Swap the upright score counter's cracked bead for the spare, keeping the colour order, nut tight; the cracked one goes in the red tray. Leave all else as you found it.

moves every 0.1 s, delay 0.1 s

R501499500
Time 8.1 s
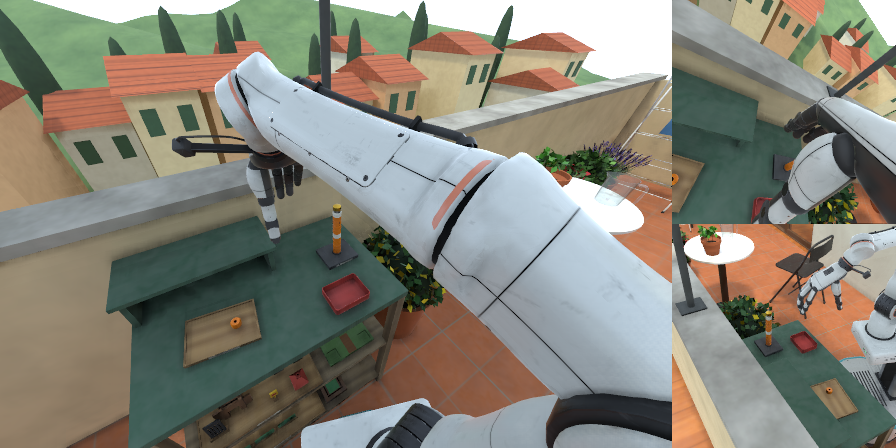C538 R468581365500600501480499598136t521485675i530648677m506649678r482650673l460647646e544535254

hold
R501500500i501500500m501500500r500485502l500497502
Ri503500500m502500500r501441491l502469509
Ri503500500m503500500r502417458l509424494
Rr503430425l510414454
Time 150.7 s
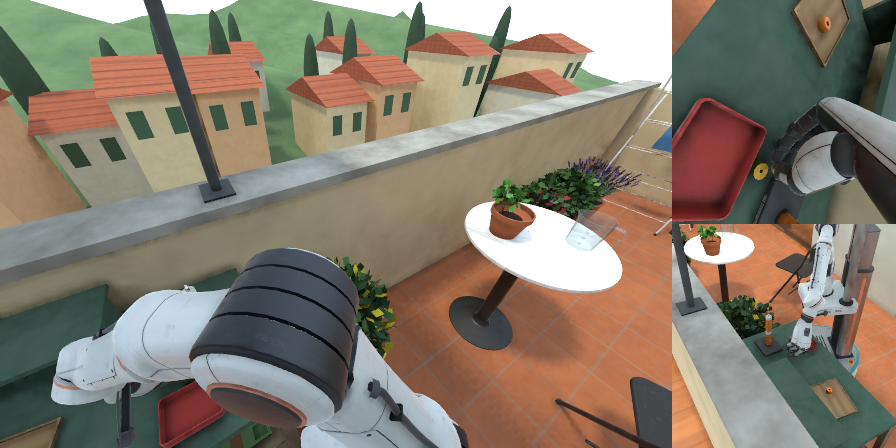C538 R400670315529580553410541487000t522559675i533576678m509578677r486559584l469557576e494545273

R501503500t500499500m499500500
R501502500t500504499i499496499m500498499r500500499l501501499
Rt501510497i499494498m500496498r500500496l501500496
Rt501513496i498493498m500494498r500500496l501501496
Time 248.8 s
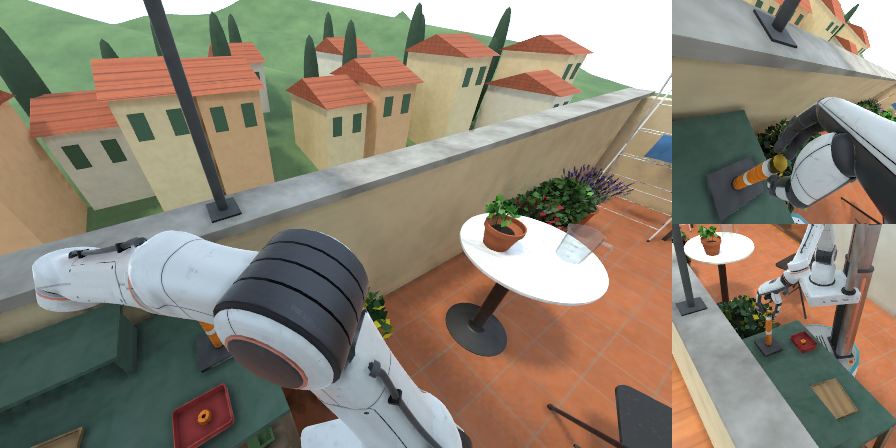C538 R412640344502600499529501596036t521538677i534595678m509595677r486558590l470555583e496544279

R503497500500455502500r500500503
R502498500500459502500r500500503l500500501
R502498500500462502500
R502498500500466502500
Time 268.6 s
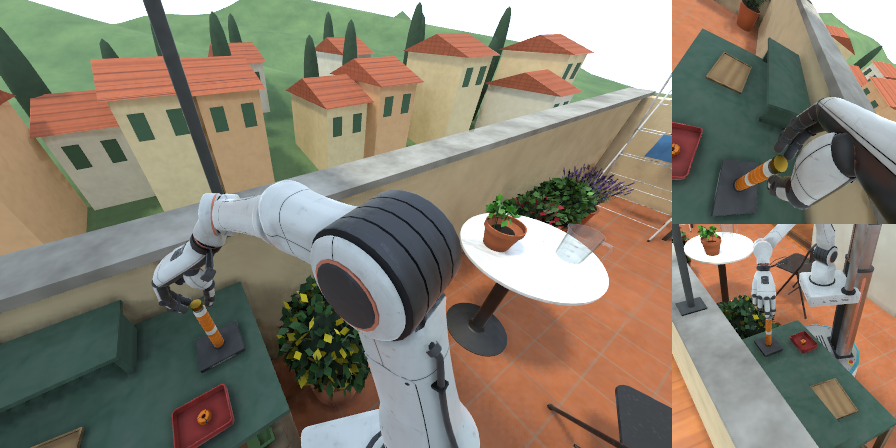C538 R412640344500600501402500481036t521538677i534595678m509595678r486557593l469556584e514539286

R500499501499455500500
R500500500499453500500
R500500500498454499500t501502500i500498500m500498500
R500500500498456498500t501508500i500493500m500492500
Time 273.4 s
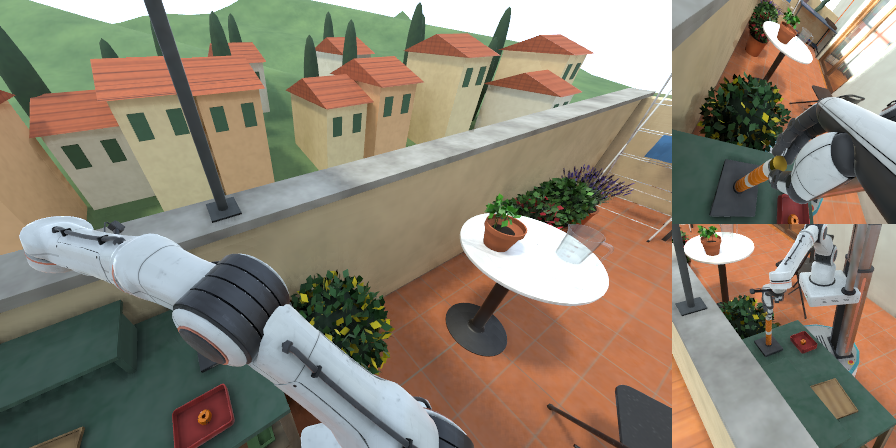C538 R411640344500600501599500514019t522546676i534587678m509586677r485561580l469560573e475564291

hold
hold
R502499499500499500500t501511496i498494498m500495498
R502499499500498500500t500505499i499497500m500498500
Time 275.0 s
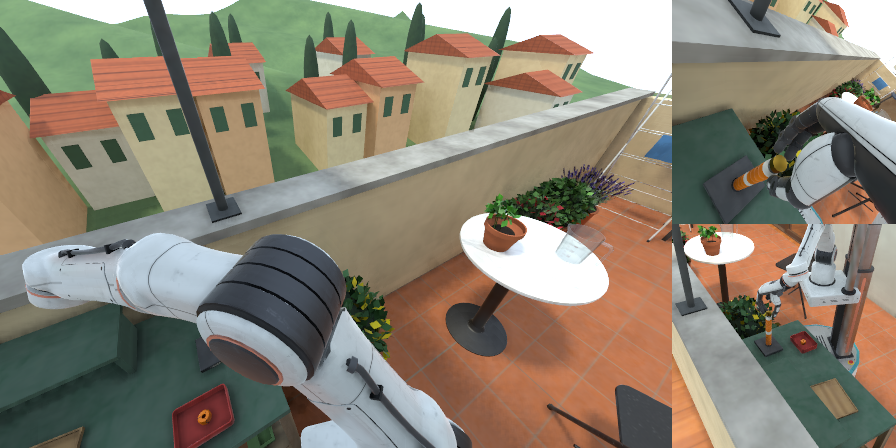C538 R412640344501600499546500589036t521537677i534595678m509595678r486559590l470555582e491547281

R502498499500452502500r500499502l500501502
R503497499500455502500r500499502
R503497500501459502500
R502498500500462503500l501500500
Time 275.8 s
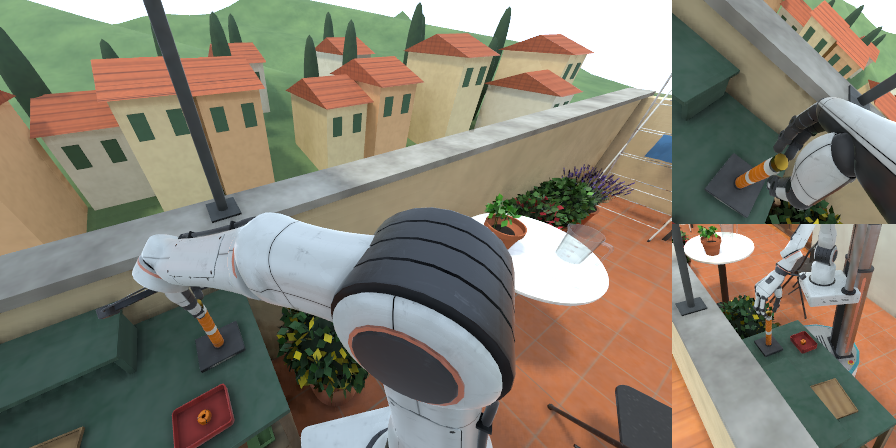C538 R412640344502600500438501579036t521537677i534595678m509595678r486557593l470555585e518536274

R502498501499482501500
R502498502500482501500
R501498501500482502500
R501498501499482501500
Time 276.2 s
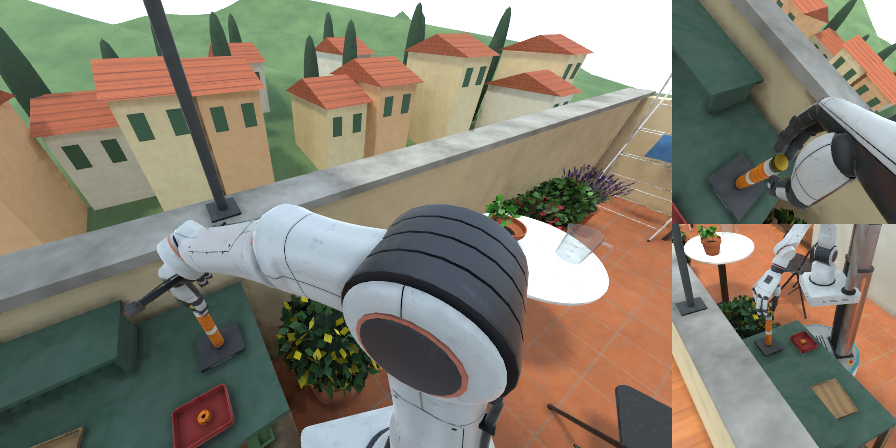C538 R412640344501600501419501559036t521537677i534595678m509595678r486557593l470555585e520535275

R501498502499482501500
R501499501499482501500
R501499501499482501500
R501498501500481501500
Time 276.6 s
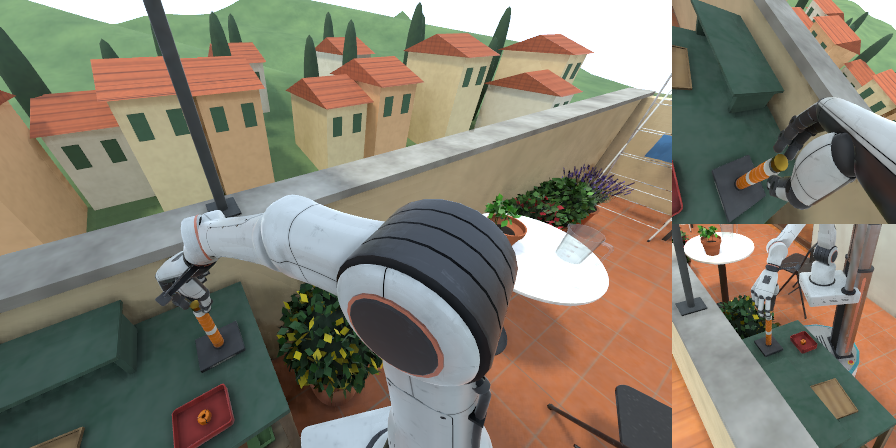C538 R412640344501600500406501535036t521537677i534595678m509595678r486557593l470555585e519536278

R501498501499478501500
R501499500499474501500
R500499501499472501500
R500499501499470501500
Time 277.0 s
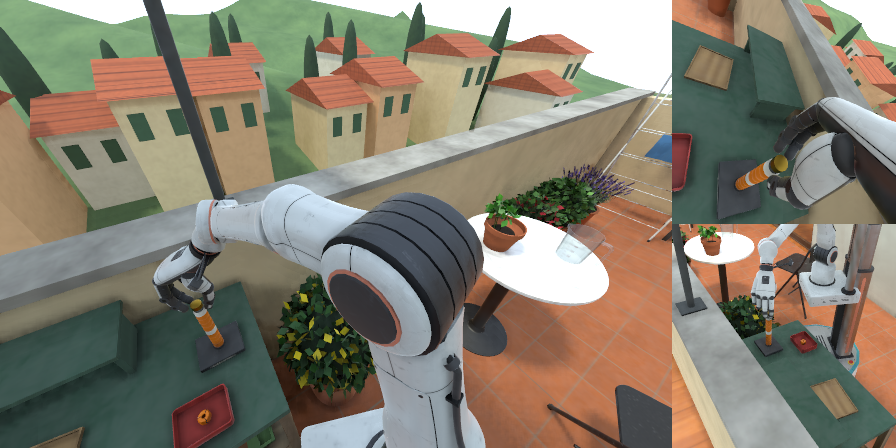C538 R412640344501600501400501500036t521537677i534595678m509595678r486557593l470555585e516538283

R500499501498464500500
R501499501498458500500
R501499501499455500500
R501499501499454500500
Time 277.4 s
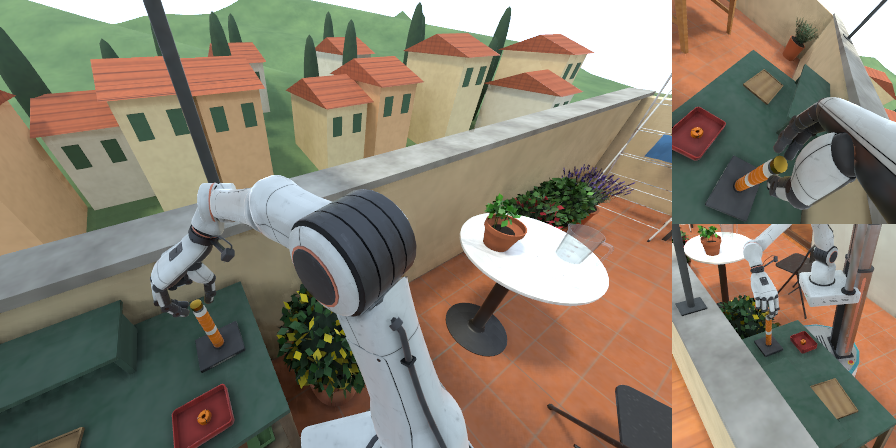C538 R412640344500600501416500446036t521537677i534595678m509595678r486557593l470555585e507543294

R500500500498454499500t500505500i500496500m500496500
R500500500498456498500t500510500i500490500m500490500
R500500500499458498500t500503500i499498500m500499500
R500499499499471498500i499499500m500499500
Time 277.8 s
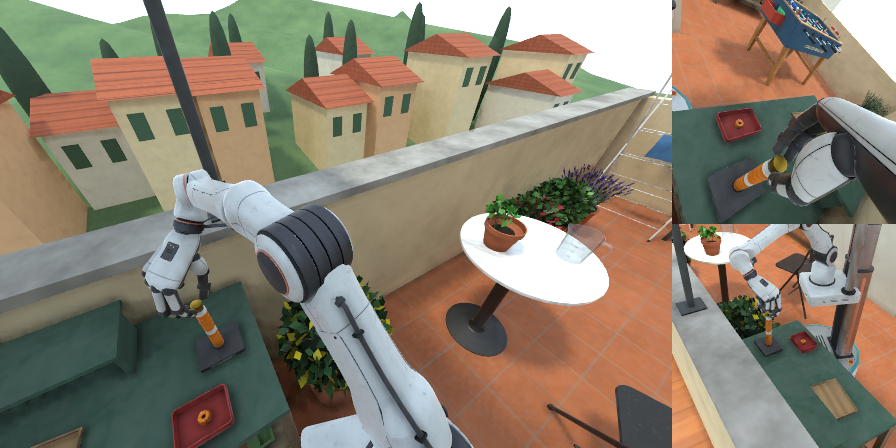C538 R412640345498600501469500405023t521544677i534589678m509589678r486557593l470555585e493556306

R500500499499488498500t500503500i500499500m500499500
Ri501500500m501500500
Rt500505500i500501500m500501500
Rt501507498i499496499m500496499
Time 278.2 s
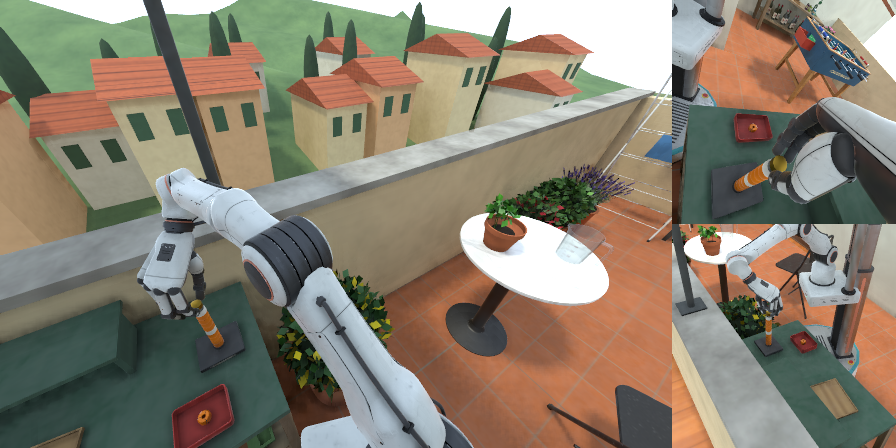C538 R411640345499600500487500401023t521545677i534590678m509589678r486557593l470555585e487563309

Rt502521493i498488497m499488496r500500497l500501497
R502499499500513500500t504534486i497482494m499483493r500500496l501500496
R502498499500530500500t504537484i497481493m499484492r500500496l501501496
R503498499500541500500t505537484i497481493m499485493r500500496l501501496
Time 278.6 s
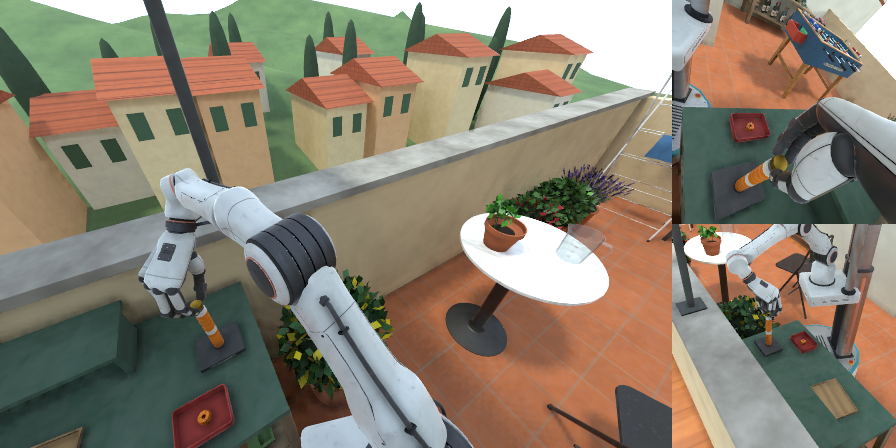C538 R412640345500600500474500404017t521548676i533588678m509586677r486557590l470556581e488562309

R503498498500545501500t505536485r500501496
R502497498501547501500r500501496l501501497
R502497498501548501500t505536485r500501496l500501497
R502498498501548502500
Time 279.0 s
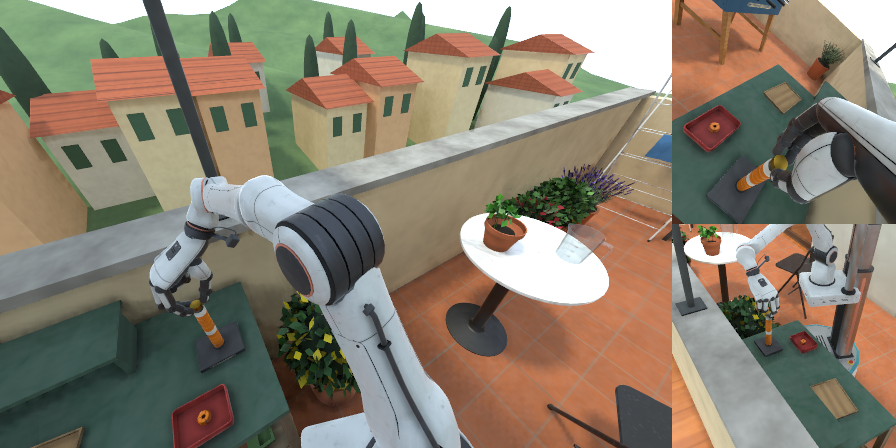C538 R412640345502600499419501441016t520549676i534587678m508585676r486558585l470557577e501548300

R502498498502543502500r500501496l500501497
R502497498502536501500
R502498498502532501500i497481493r499501497l500501497
R501498498502529501500
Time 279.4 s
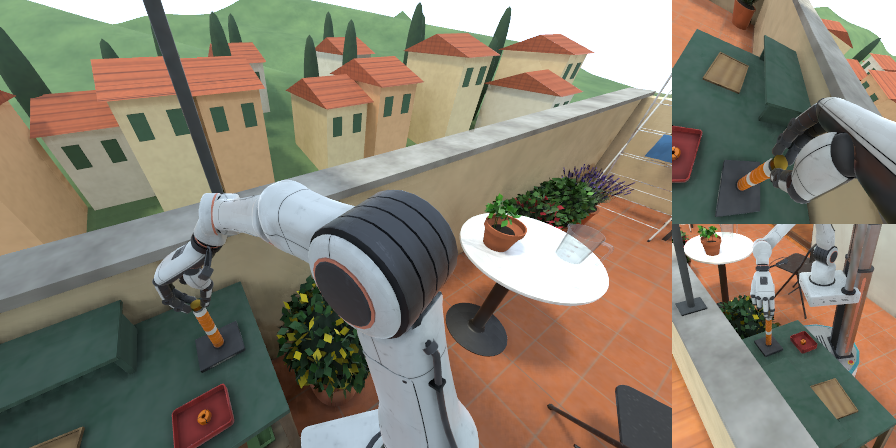C538 R412640345501600499400501497016t520549676i534587678m508585676r486559581l469559574e513539287

R501498498502524501500r499502498
R501498498502520500500
R501498499501519500500
R501498499501519500500
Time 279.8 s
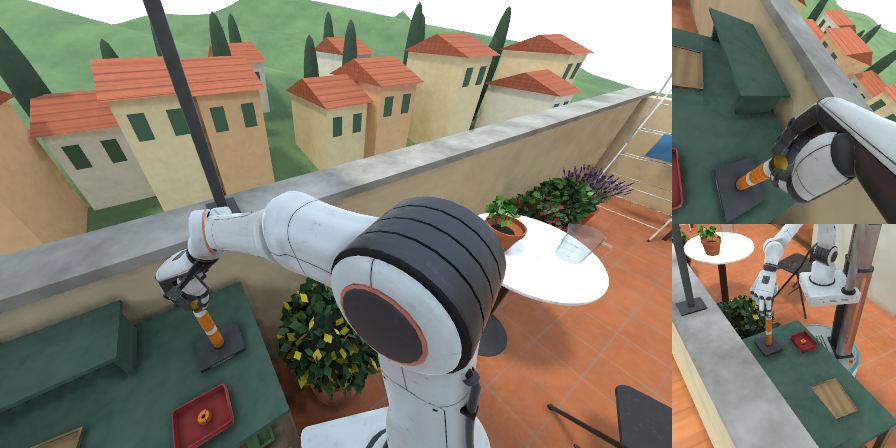C538 R412640344501600499405501532016t520549676i535587677m508585676r485560579l469559572e518536279

R501498499501518500500
R501498499501518500500
R501498498501518500500
R501498498501518500500
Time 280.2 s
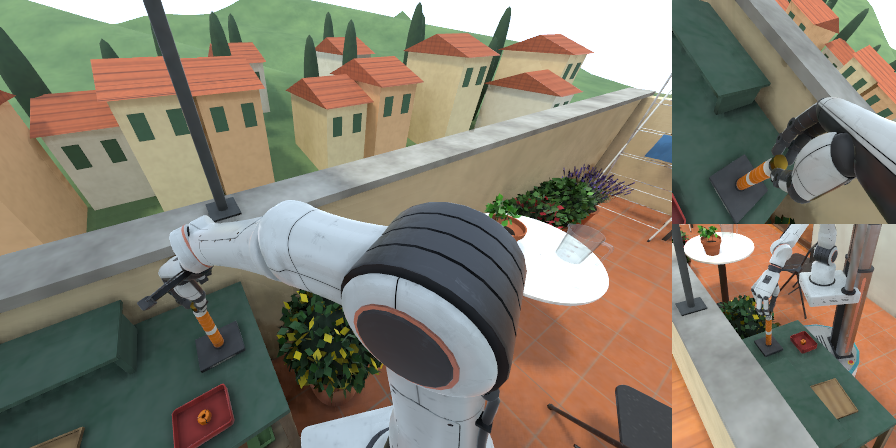C538 R412640344500600499418501557016t520549676i535587678m508585676r485561579l469559572e520536276

R501498499501519499500t507535486i495480493
R501498499501518499500
R501498499501518499500
R501499499501523499500
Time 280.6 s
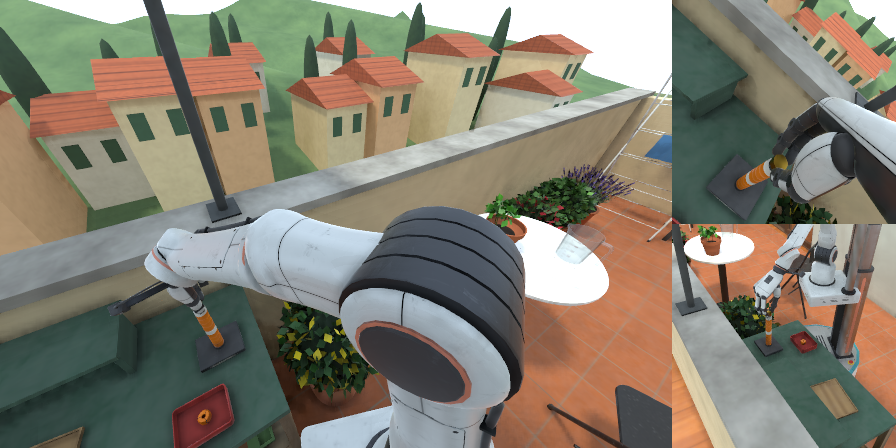C538 R412640344500600499436501577016t521549676i534588678m508585676r485561579l469559572e520535275

R500499499501529499500
R500498499501531499500
R500498500501536499500
R500498500501542499500
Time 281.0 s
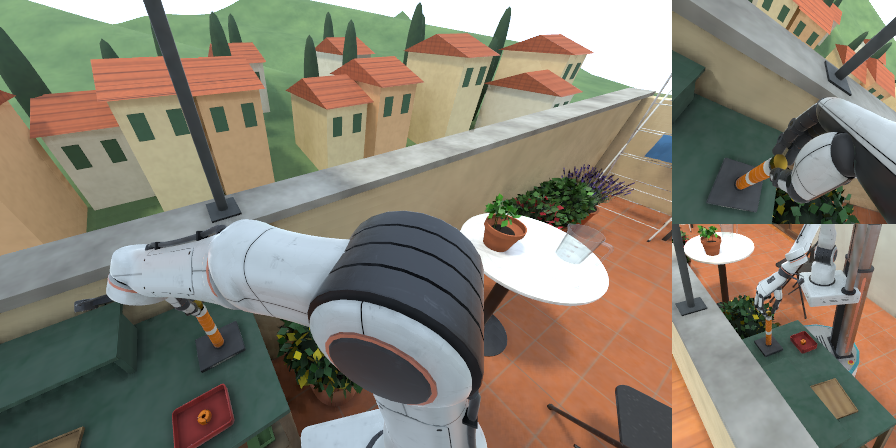C538 R412640344500600499475501597016t522549676i534588678m508585676r485561579l469559572e514537275

R500499500501543499500
R500499500501536499500
R501498500500528498500
R501498500500526498500
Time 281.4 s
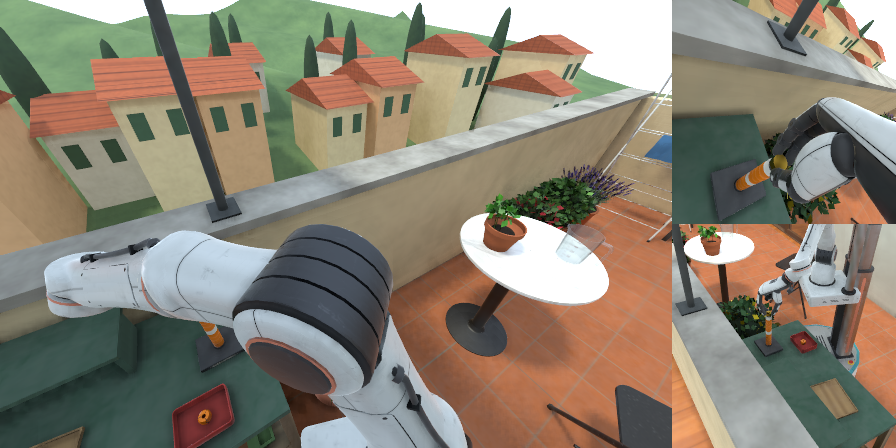C538 R412640344499600500531500595016t521549676i534588678m508585676r485561579l469559572e501542278

R501499501500526499500
R502499500500526499500
R502499500499526499500
R502499500499525500500i496479492m500486494
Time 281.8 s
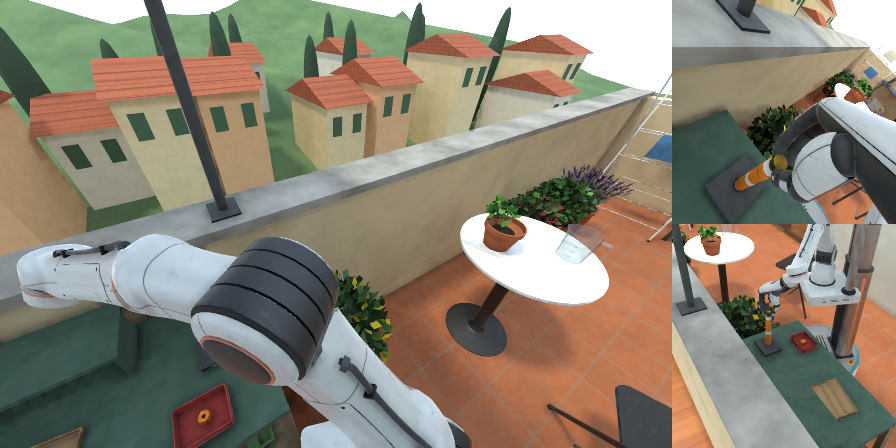C538 R411640344500600501565500576015t518549675i534587678m508585677r485561579l469559572e490548281

R502499499499522500500
R502499499500513499500
Rt514535486m500484493
hold
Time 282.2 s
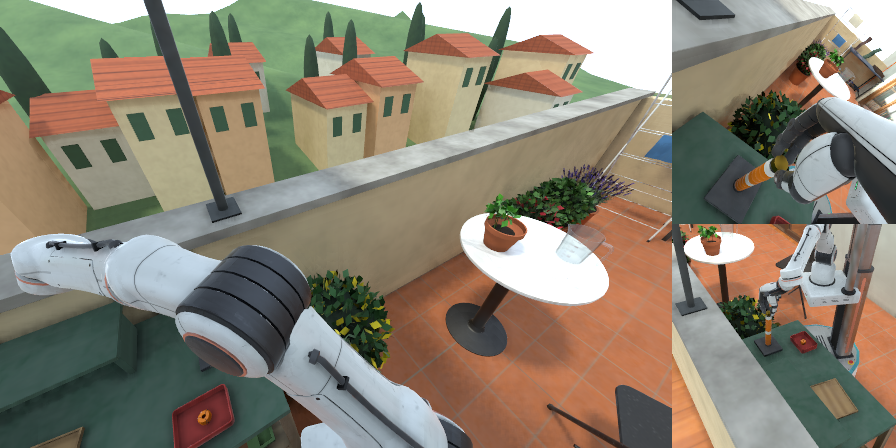C538 R411640344500600501581499558015t514550675i535585677m508586677r485561579l469559572e482554285

Rt516535486
R502499499499500500500t510522493i497488496m500490496
R502499499499498500500t501504499i499498499m500498499
Rt499499500i500501500m500501500
R502498498500499501500t499499500m500502500
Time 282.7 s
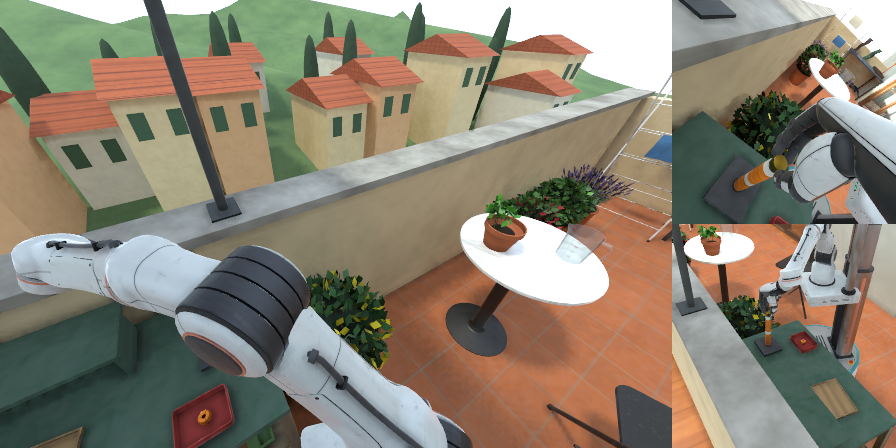C538 R411640344501600500580499559016t515549675i535587678m508586677r485561579l469559572e482555285

Rt499498499i500500499m500503500
Rt500498499i500501499m500503500
R501496499t502491500i499506499m500508500r500499502l501498503
R501488499t504486501i500514500m500513500r500499505l500499505
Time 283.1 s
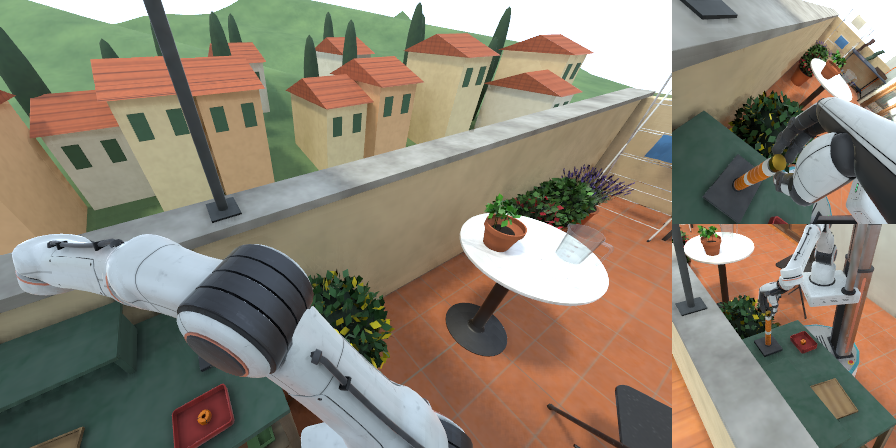C538 R411640344500600500580500560022t514547675i535590677m508589677r485561579l469559572e483554285

R502479499500501500500t505488502i498514501m500510501r501496507l501496506
R504471498500502500500t505493501i499506501r500498508l501498507
R509468496t503496501m501502501r500500506l501500505
R517470490t502493500i500503500m501506500r500500506l501500505
